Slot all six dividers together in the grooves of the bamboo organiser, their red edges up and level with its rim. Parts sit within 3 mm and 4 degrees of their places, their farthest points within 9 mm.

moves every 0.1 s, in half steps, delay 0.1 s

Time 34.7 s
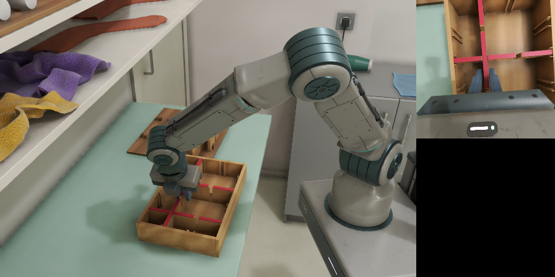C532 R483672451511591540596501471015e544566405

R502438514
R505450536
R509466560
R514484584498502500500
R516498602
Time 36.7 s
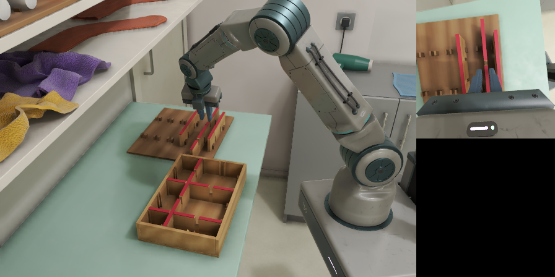C532 R498660533512593536595500469015e535562449

hold
hold
hold
R502520500
R502540500
R502550500498500500500
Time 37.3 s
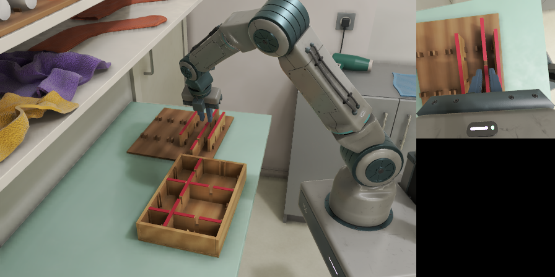C532 R498661533512593536595500469015e535563449

R500550500
R500542500
R500532500
R500518500
hold
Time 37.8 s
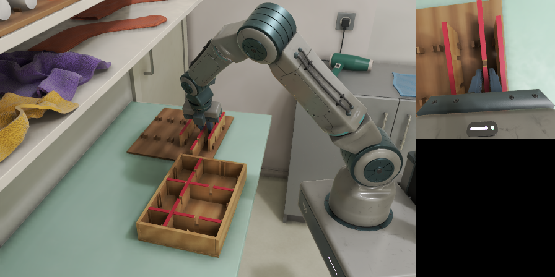C532 R498674533512593535595500469015e529567451

hold
hold
R500500500500500500485
hold
hold
hold
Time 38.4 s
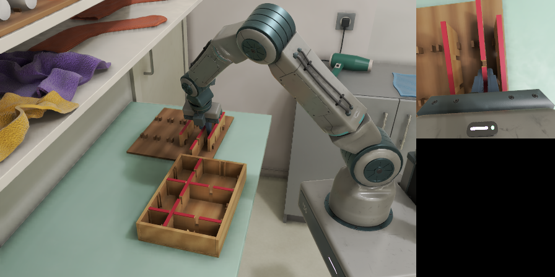C532 R498674533512593535595500469007e529568452

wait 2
R500486500
R502464498
R502442498
R500426498
R500424500
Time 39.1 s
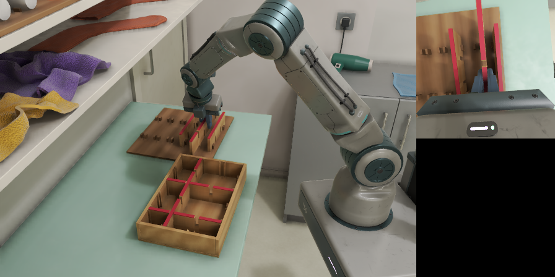C532 R498667532512593535595500469007e532565450

R500438500
R500462500
R500484500
hold
hold
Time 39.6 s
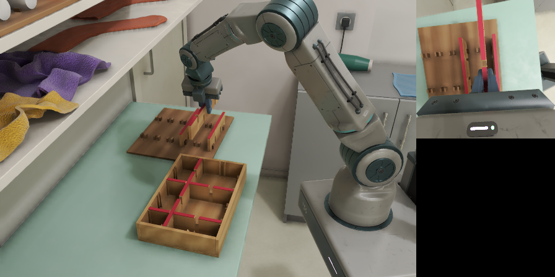C532 R498654532512593535595500469007e538560448

hold
R498500492500490500500
R498500482500480500500
R497498474500472502500
R497500468500466502500
R497500466500464500500
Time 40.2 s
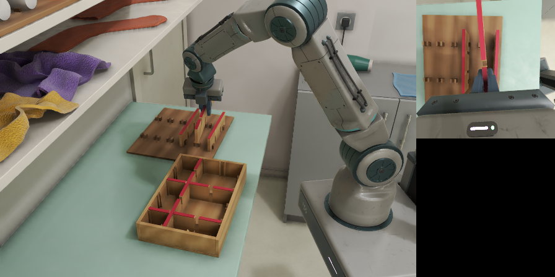C532 R498654529507593536598500481007e542557447

R497500464500462500500
R497498464500462500500
R499498466500462500500
R497500464500462500500
R497500464500462500500
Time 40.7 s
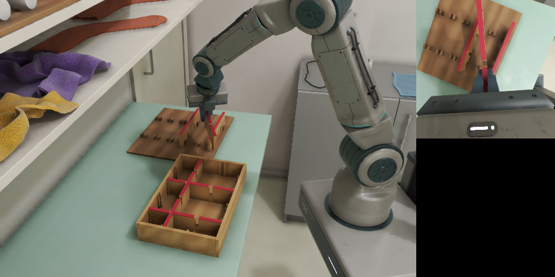C532 R497654519492593536598500520007e553551446

R497498464498462500500
R497498464498462500500
R497500464500462500500
R497500462500462500500
R497500462500462500500
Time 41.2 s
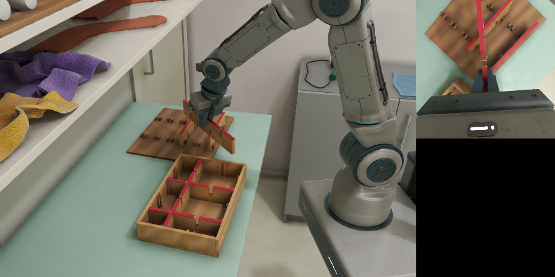C532 R496654508480593531584500554007e563547447

R499500464500462500500
R499500462500462500500
R499500462498462500500
R497498462498462500500
R497500462500460500500
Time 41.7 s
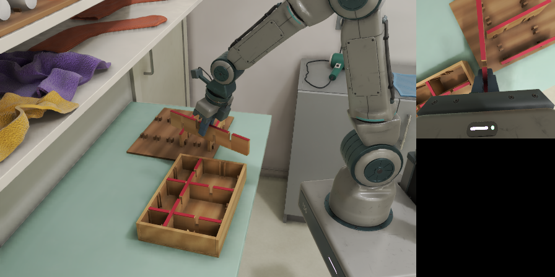C532 R496654498471593522560500580007e571545449

R499500460500460500500
R499500460500462500500
R499500462500462500500
R499498462498462500500
R499498460498460500500
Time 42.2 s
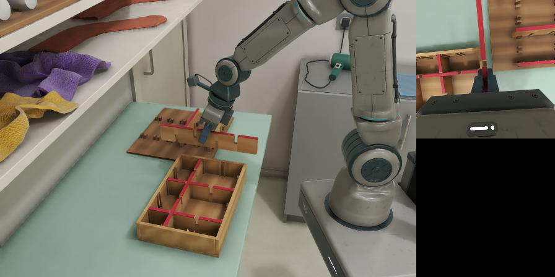C532 R495654488465593510527499596007e576544449

R501500460500460500500
R501500460500462500500
R501500462500462500500
R501500462500462500500
R501500460500462500500
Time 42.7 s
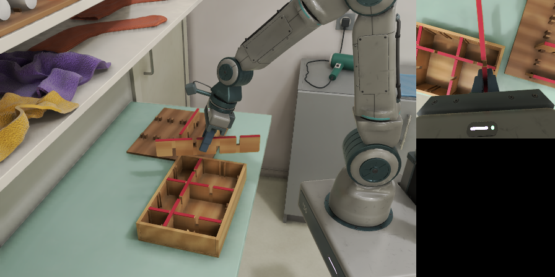C532 R495654477464593497491500600007e578544449

R501498462500462502500
R501500462500460500500
R501500462500460500500
R501500462500462500500
R503500462500462500500
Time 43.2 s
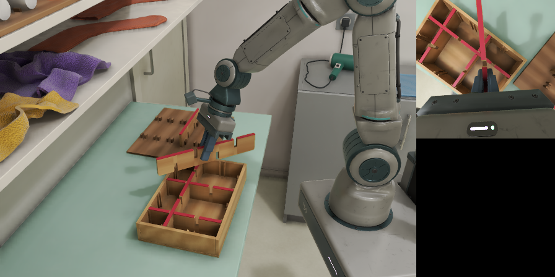C532 R495655467468593485456499590007e578544449

R503500462500462500500
R503500462500462500500
R503500462500462500500
R503500462500462500500
R503500462500462500500
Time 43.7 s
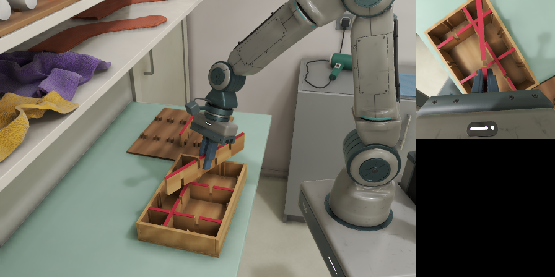C532 R496655456475594475427499568007e576544449

R503502462500462500500
R503504464500462500500
R503506466500464500500
R503508470500468502500
R504512478500478502500
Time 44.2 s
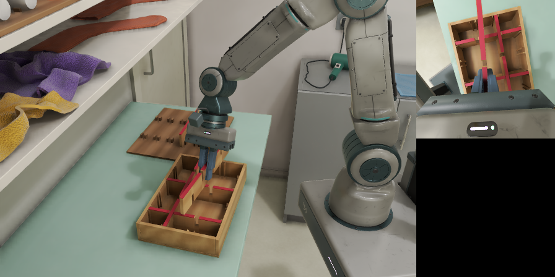C532 R497656446486594468408499539007e572545448

R502514486500484500500
R500510494
hold
hold
R502508498
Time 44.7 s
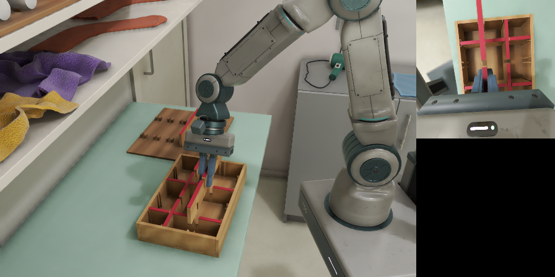C532 R497658444489594467404499529007e569546448

R502516498498500500500
R502516498
R502514498498502500500
R502516498498502500500
R502518500
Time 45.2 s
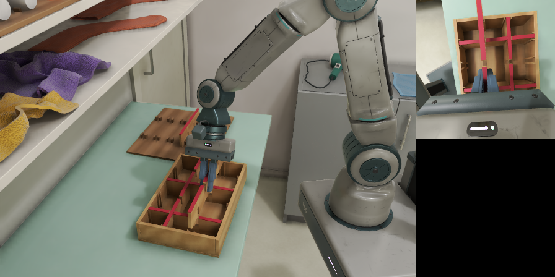C532 R498662443488593466405499530007e567546449

R500514502
R500510502
R500512502500500500500
R500514500502500498500
R500512500
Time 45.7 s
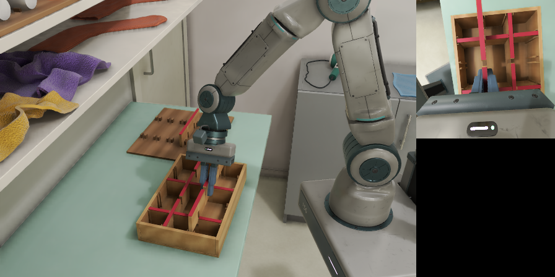C532 R498666444489593465405500530007e564547450

R500504500502500500500
hold
hold
R500512500
R500526500
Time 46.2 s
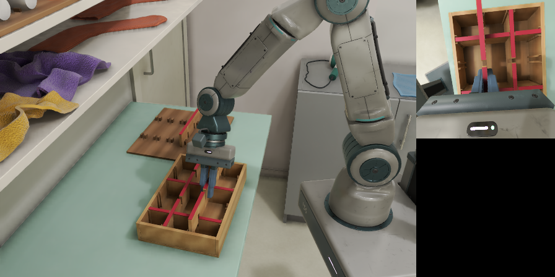C532 R498667443489594467405500530007e563548449

R498534500
R498534500
R498534500
R498532500
R500524500
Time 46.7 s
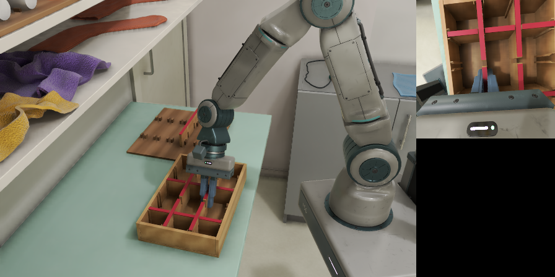C532 R498674443489594467405500530007e557550451

R500522500
hold
R500524500
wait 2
R500516500502500500519
R500510500
R498500498
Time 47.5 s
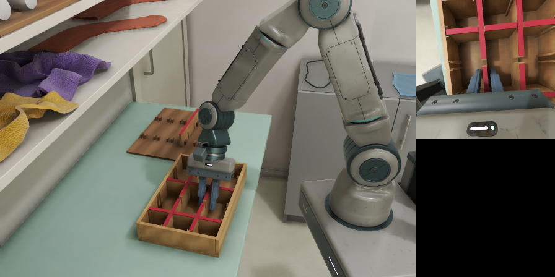C532 R498676444489594467404499530019e556550451

R500482500
R500464500
R500446502
R500434506
R500436514
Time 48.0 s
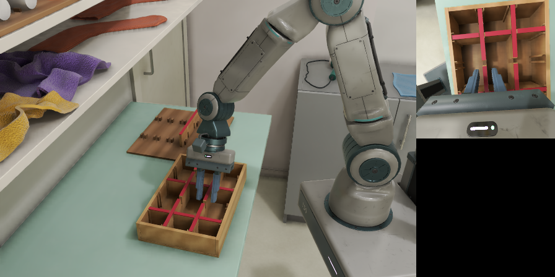C532 R498670444489594467405499530026e561548450

R495450534
R491466560
R486484586
R484496602
R482502608498500500500
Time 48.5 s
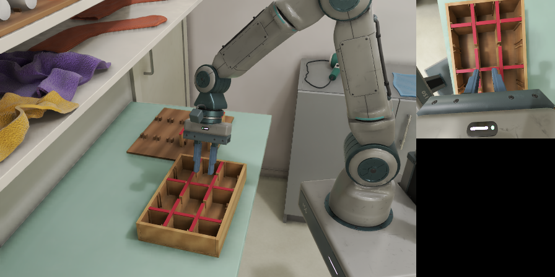C532 R496658459489594467405499530026e566547451

R482502608
R482504608
R484504608
R484504610
R482502608500502502500
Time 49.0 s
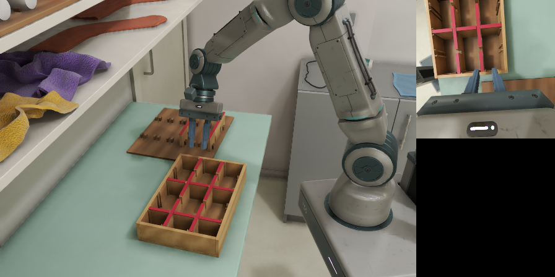C532 R492659485489593466405500530026e556552463

R482502608
R484502608e461540551
R484504608
R482504606500500502500
R484502602
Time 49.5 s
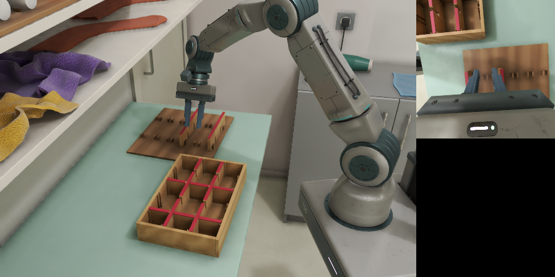C532 R487659518489593466405499530026e546562477

R486502592
R489502572500500500500
R493502550
R497500526
hold
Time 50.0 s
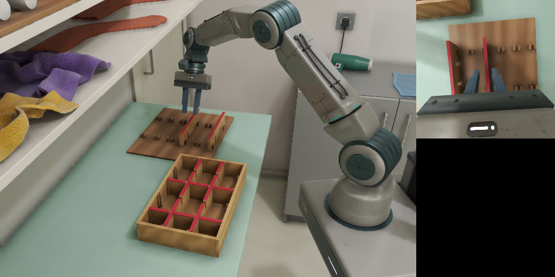C532 R484660538489593465405499530026e540574491

hold
hold
R498520500
R498540500
R498550500500502500500
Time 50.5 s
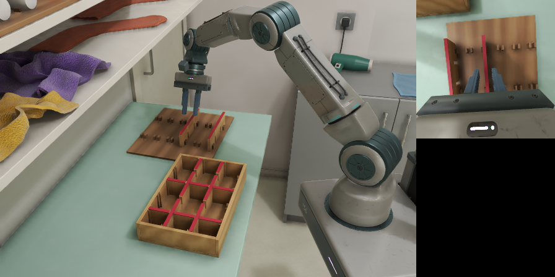C532 R484662538488593466405499530026e540575492

R500548500
R500540502
R500532502
R500518500
hold
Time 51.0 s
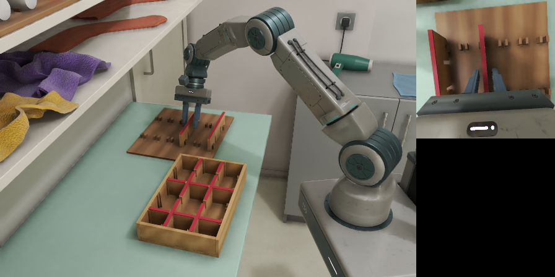C532 R484673538488593466405499531026e537579495

hold
hold
hold
R502500500500500500474
hold
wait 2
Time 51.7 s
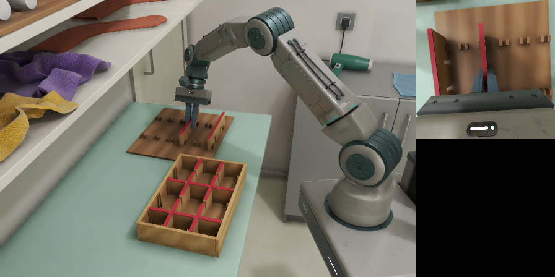C532 R484674538488593466405499531007e537579495

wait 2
R500486500
R500462500e500488488
R500440498
R498428494
R502432490500506498500
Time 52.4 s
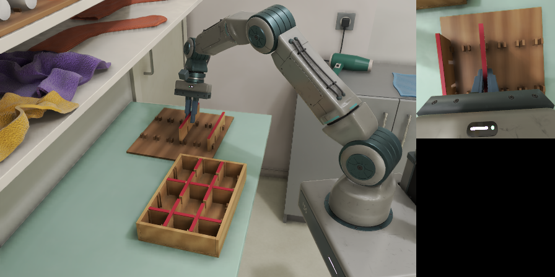C532 R484666538488593466405499531007e538577492

R506448478498514498500
R505466462498524500500
R507480448500532500500
R509490440500536500500
R511496438500536500500
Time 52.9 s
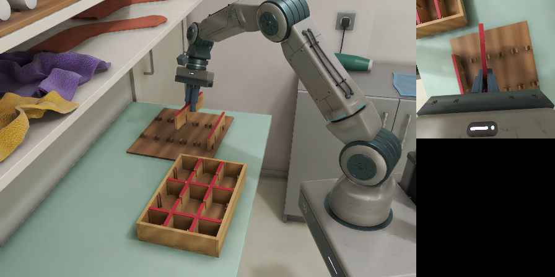C532 R485654531482593468412499547007e544566484

R511498440498538500500
R511498440498538500500
R511500438500538500500
R511500438500538498500
R513500440498538498500
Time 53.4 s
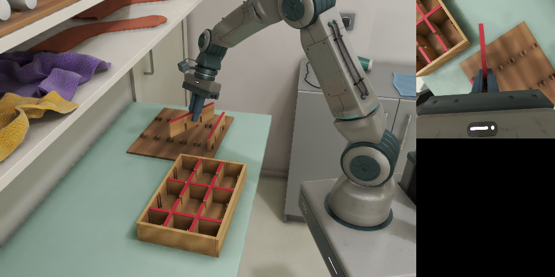C532 R487653516472593475431499572007e554555469

R513500442498538500500
R513500440500538500500
R513498438500538500500
R513500440500538500500
R513500442500538500500
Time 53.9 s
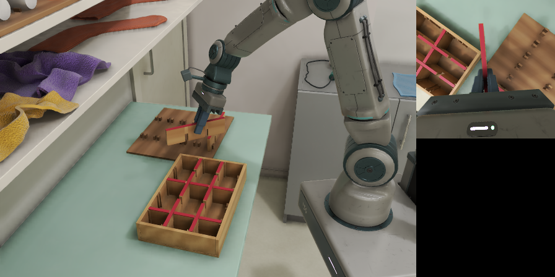C532 R491653497464593488465499594007e565548457

R513500442500538498500
R515500442500538498500
R515500442500540500500
R515500442500540500500
R515504444500538498500
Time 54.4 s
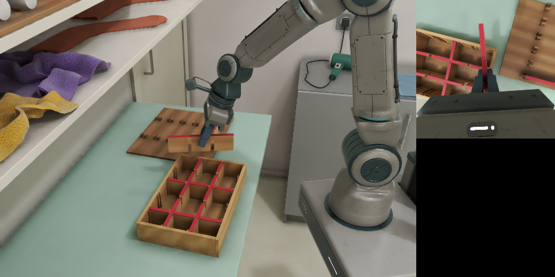C532 R494653481462592502501499600007e578544449

R515508450500536498500
R511512460500528500500
R507516472500520500500
R504516484500512500500
hold
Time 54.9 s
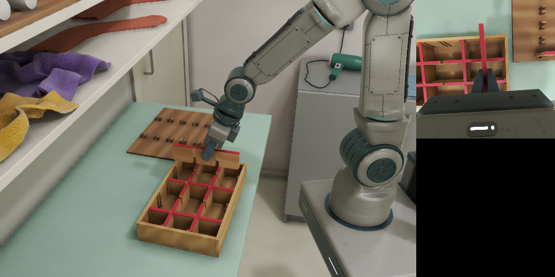C532 R497655469463592511526499596007e583543446

hold
hold
R500500500500502500500
R500502500
R498512500500500504500
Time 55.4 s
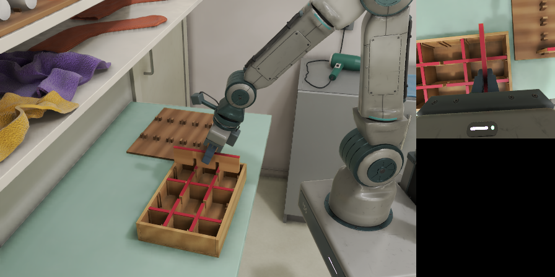C532 R497657468464592513530499595007e582543446

R494522502498498506500
R494524502500498506500
R498520500
R504512498500500502500
R504510498
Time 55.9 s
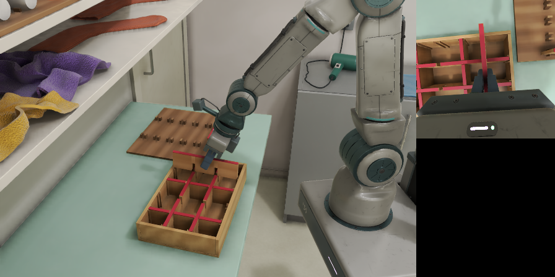C532 R497662468460591513530500596007e578544446

R502512498498500498500
R498516498498500494500
R498524500498500494500
R498530500
R498532500
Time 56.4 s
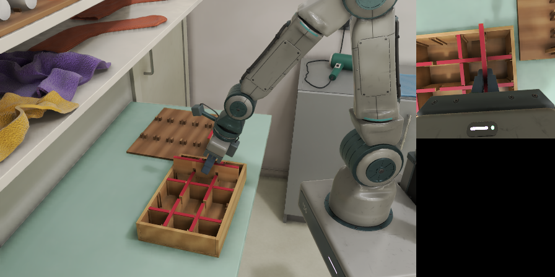C532 R497665468462592512529500596007e574545446

R498532500
R498534500
R498532500
R498524500500500500500
R500522498
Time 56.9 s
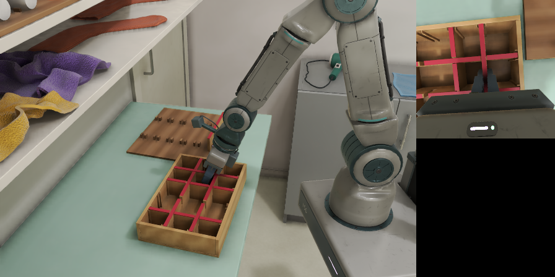C532 R497673468463592511529500596007e566546447

hold
hold
R500516498500500498519
R500508498
R496500500
